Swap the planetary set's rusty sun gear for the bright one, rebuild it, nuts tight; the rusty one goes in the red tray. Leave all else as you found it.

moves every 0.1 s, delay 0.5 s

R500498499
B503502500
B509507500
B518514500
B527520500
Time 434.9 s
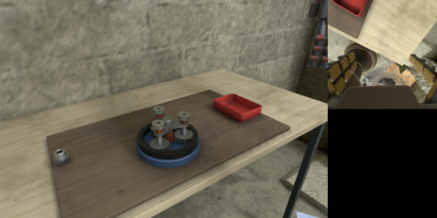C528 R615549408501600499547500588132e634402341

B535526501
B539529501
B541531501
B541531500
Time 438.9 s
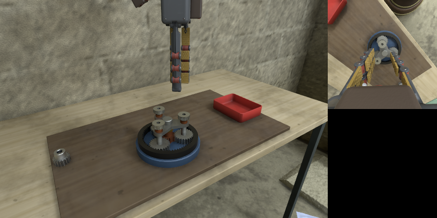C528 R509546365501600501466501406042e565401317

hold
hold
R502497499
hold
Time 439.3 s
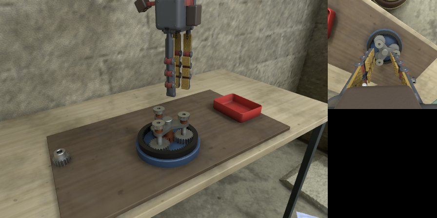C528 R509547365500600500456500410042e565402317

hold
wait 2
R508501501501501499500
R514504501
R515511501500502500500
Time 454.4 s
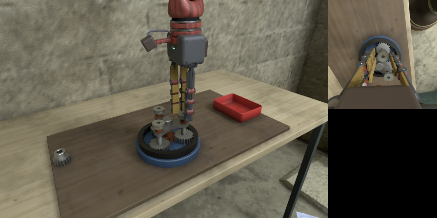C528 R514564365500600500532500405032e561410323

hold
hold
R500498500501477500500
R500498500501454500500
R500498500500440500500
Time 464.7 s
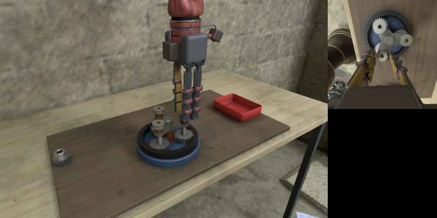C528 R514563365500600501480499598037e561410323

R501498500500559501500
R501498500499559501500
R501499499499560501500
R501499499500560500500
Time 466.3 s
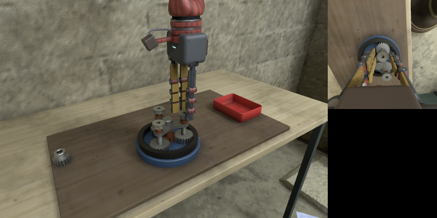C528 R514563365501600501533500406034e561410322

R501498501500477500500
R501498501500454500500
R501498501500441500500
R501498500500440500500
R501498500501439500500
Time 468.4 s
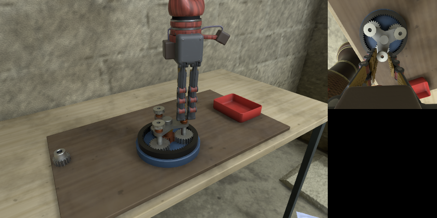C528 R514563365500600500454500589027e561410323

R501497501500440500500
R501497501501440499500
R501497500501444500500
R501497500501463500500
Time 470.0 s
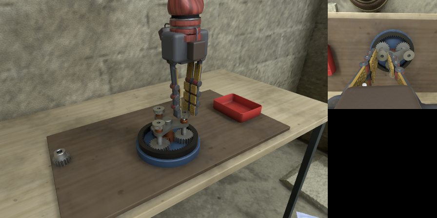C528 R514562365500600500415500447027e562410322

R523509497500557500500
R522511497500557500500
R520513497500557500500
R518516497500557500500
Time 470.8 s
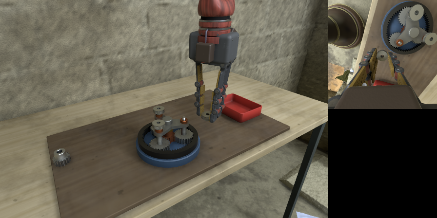C528 R530565363500600500433500574027e569407322

R506523499501557500500
R505522499501555500500
R503518499500540501500
R501513499500523501515
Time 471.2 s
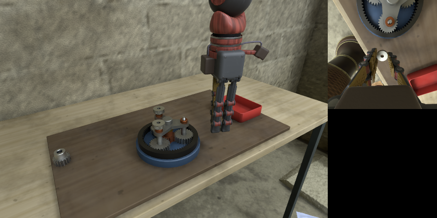C528 R536575363501600500516500599027e568412326

R501506499500510501500
R500501499
R501500499
hold
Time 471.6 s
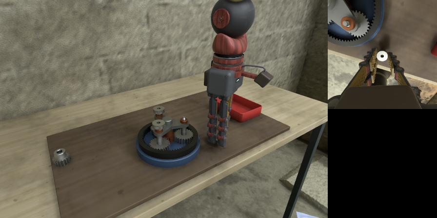C528 R537583363501600500570499572027e565418330

hold
hold
hold
hold
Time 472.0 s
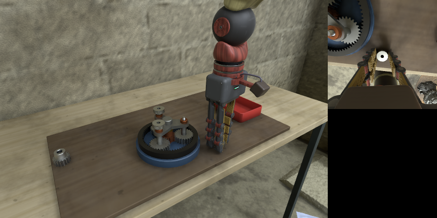C528 R537585363500600500576500565040e564419332

R500491499
R500482499500503500500
R498470499500518500500
R495464498500535500500
R488462497500547500500
R482464496500553500500
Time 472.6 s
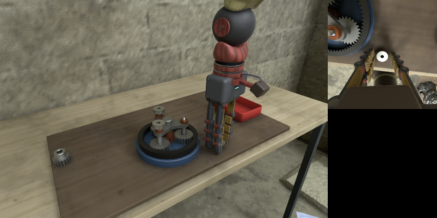C528 R537583363500600500576500565042e564419331

R474469495500555500500
R469473495500556501500
R466479493499556501500
R464483493499556501500
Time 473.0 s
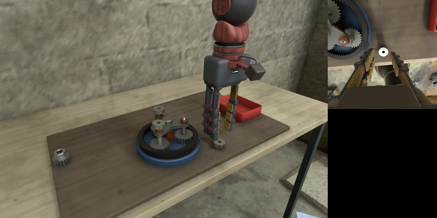C528 R535572362500600501595500530042e568410324

R463488493499556501500
R462491493500556501500
R461494493500556501500
R463498492499556501500
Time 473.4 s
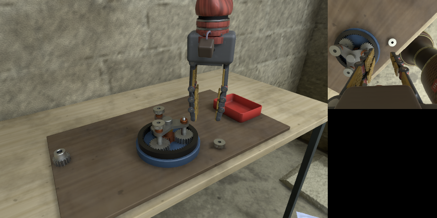C528 R521560360501600501585500447042e567406318

R471502494499556501500
R480504496500553501500
R491503498500535501500
R497500499500515501500
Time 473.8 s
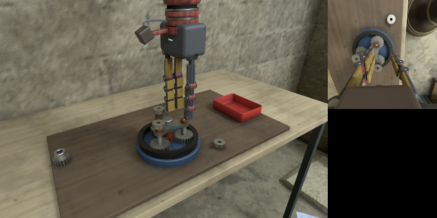C528 R506558357501600501524501403042e561408316

R502499500
hold
hold
hold
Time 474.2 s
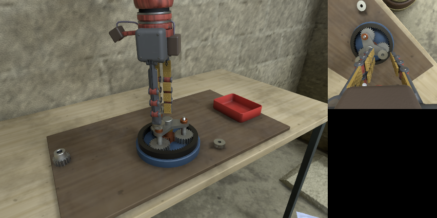C528 R498559356501600500465501406042e555411317

R500503500
R500508501
R501511501
R501509501
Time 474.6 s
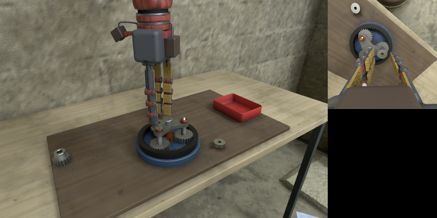C528 R498559356501600500465500406042e555411317

R501504500
Re492497505
Re493496504
R501499499500500501476
R501500500
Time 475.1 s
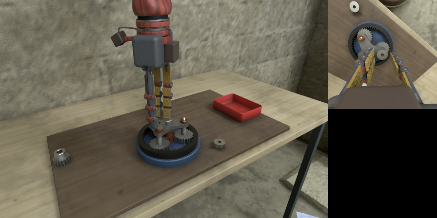C528 R498563356501600500465500406042e553413318

hold
hold
hold
hold
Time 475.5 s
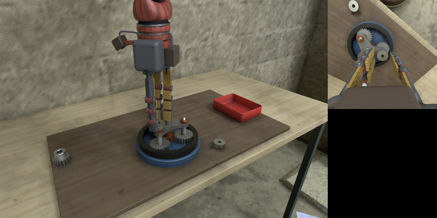C528 R498564356500600500465500406042e552412319

hold
hold
hold
hold
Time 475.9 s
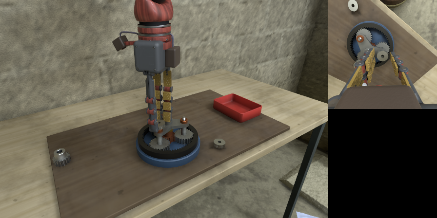C528 R498564356500600500465500406034e552412319

hold
hold
R501499500501477500500
R501498500501454500500
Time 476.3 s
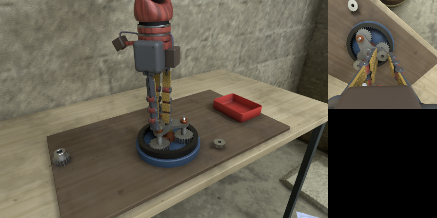C528 R498564356500600500465500406027e552412319

R501498500501441499500
R501498501501441499500
R501498501501440500500
R501498501500440500500
R501498501501440500500
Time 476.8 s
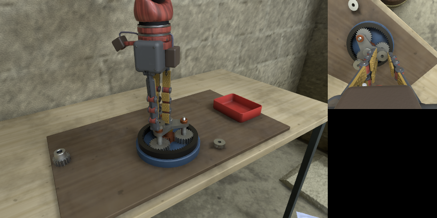C528 R498564356500600500483500401027e552412319

R501498501501440500500
R501498501500440500500
R501498501500440500500
R500498501500440500500
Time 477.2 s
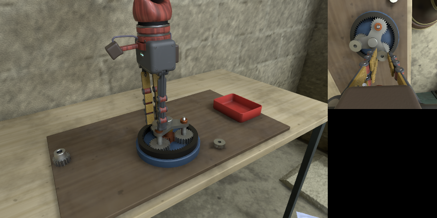C528 R498564356500600500561500421027e552413319

R500498501501440500500
R500498501501440500500
R500498501501440500500
R500498501500440500500
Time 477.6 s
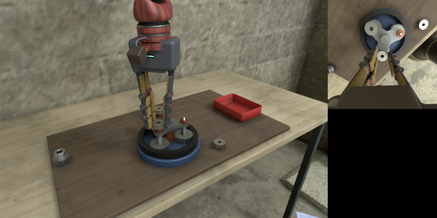C528 R498564356500600500600500502027e552412319

R500498501501441500500
R500498501501441500500
R500498500501440500500
R500498500501440500500
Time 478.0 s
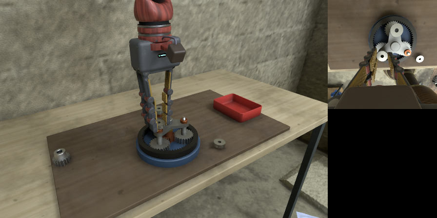C528 R498564356500600500566500575027e552412319

R500498500501440500500
R500498500501440500500
R500498500501440500500
R500498500501440500500
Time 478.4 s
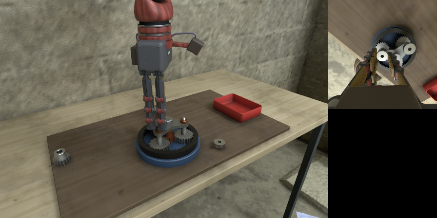C528 R498564356500600500501500600027e552412319

R500498500500440501500
R500498500500440501500
R501498500500440500500
R501498500501440500500
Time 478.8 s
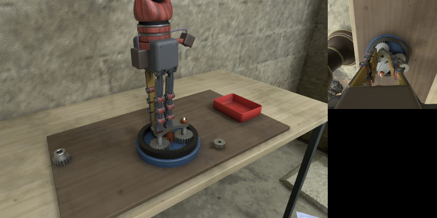C528 R498564356501600500420500560027e552413319

R501498500501444500510
R501498500501464500500
R501498500500490500500
R501498500500522500500
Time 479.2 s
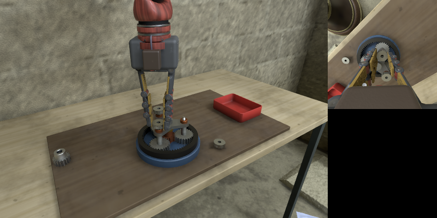C528 R498564356501600500402501481027e552413319

R502499500500545500500
R502499499500557501500
R501499499500559501500
R501499500500560500500
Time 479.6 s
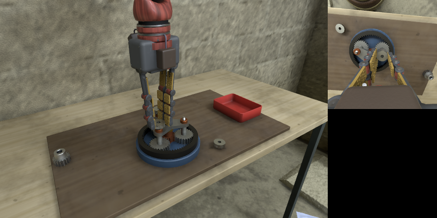C528 R498564356500600500424501435029e552412319

R501499500500560500500
R501499500500560500500
R501498499499559501500
R501498500499559501500
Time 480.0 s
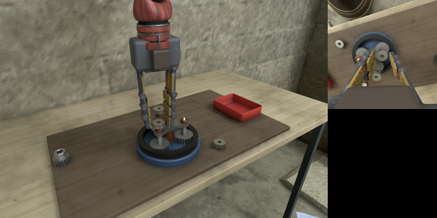C528 R498564356500600500401500489037e552412319

R502498500500559501500
R502499500500560500500
R501498499499560500500
R500498500499559500500
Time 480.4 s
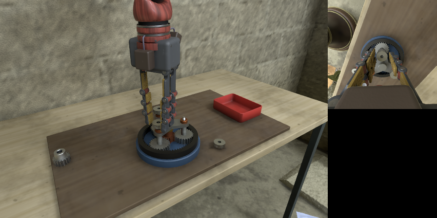C528 R498564356500600501432500573037e552413319

R501498500500559500500
R501499500500559500500
R501499500500560501500
R501499500500560501500
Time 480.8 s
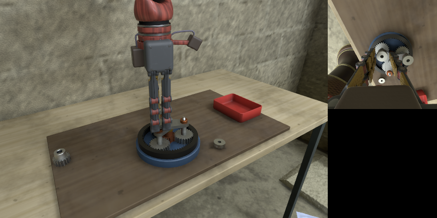C528 R498564356500600501497499600037e552412319

R502498500500559501500
R501498500499559501500
R501498500499559501500
R501499500499560500500
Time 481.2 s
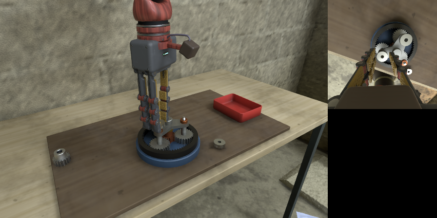C528 R498564356500600501578499562037e552413319

R501498500500560500500
R501498500500559500500
R501498499500559501500
R501499499500559501500
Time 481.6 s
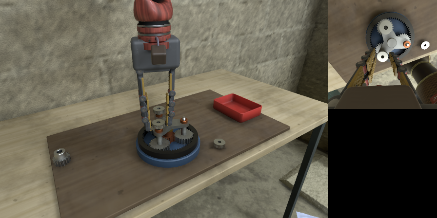C528 R498564356500600500599500485037e552413319

R501499500500556501487
R501498500500538500500
R501498500500518500500
hold
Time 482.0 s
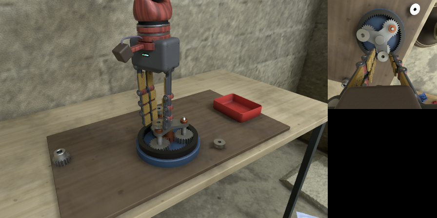C528 R498564356500600501565500424037e552413319

hold
hold
hold
hold
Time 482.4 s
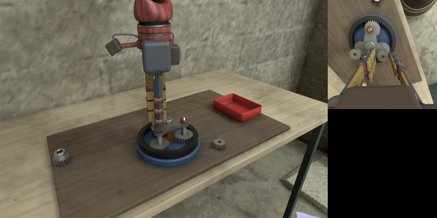C528 R498564356500600501505501400037e552413318

hold
hold
R501498501500477500500
R501498501500454500500
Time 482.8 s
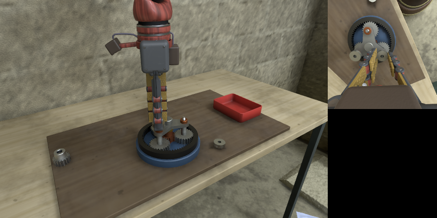C528 R498564356500600501505501400027e552413318

R501498501500441500500
R501498501500440500500
R501498501500439500500
R501498501501439500500
R501498501501439500500
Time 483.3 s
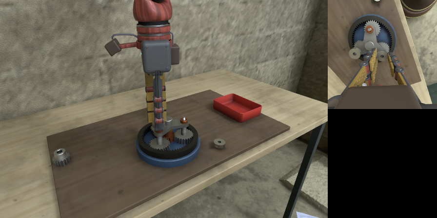C528 R498564356500600501533500406027e552413318

R500498501501439500500
R500498501500439500500
R500498501500439500500
R500498501501439500500
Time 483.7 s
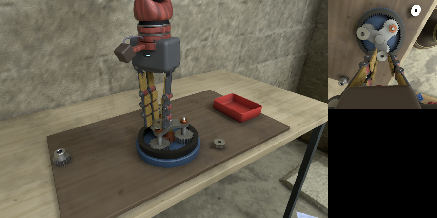C528 R498564356500600500592500460027e552413318

R500498501501439500500
R500498501501439500500
R500498501501440500500
R500498500501440500500
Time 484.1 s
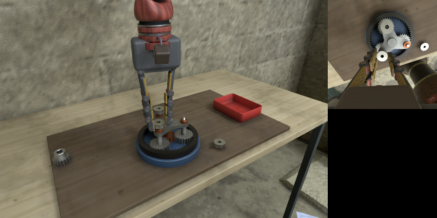C528 R498564356500600500591500541027e552413319

R500498500501440500500
R500498500500439500500
R500498500500440500500
R500498500501440500500
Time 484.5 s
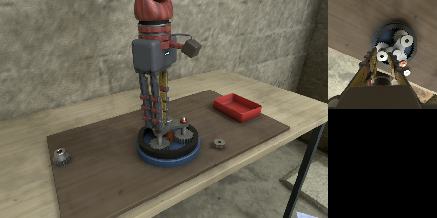C528 R498564356500600500531500595027e552413319

R500498500501440500500
R501498500501440500500
R501498500500440500500
R501498500500440500500
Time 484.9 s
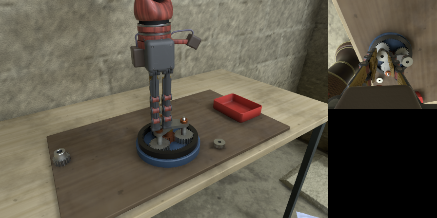C528 R498564356500600500451500587027e552413319

R501498500501440500500
R501498500501440500500
R501498500501444500510
R501498500500464500500
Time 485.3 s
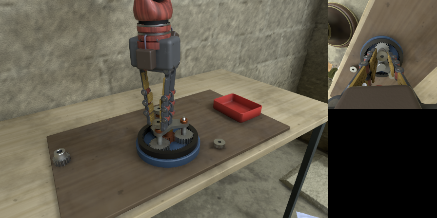C528 R498564356500600500401500512027e552413318

R501498500500490500500
R501498500500522500500
R501499500500545500500
R501499500500557500500
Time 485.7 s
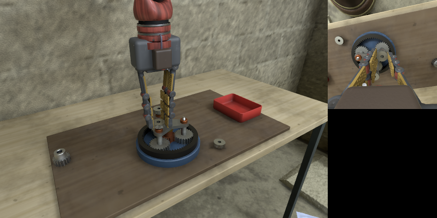C528 R498564356500600501417500445027e553413318

R501499500500559501500
R501499500500560501500
R502498500500560501500
R502498500499560500500
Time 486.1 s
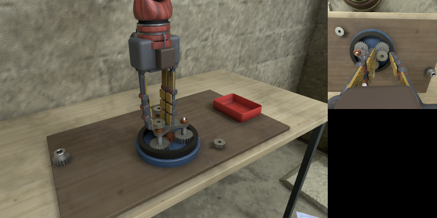C528 R498564356500600501408500460037e553413318

R501498500499559500500
R501499500499559500500
R501499500500559500500
R501498500500560501500
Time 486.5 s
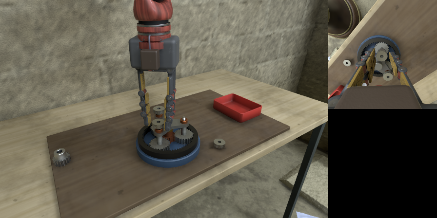C528 R498564356500600501413499549037e553413318

R501498499500560501500
R501498499500559501500
R501499499499559500500
R501499500499559500500
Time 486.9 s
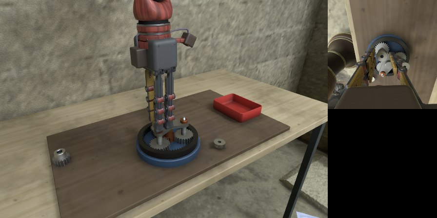C528 R498564356501600500477500597037e553413318

R501499501499560500500
R501498500500560500500
R501498500500559501500
R501498500500559501500
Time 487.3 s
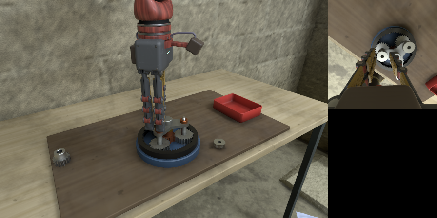C528 R498564356500600501547499589037e553413318

R501498500500559501500
R501498500499560500500
R501499499499560500500
R501499500500560500500
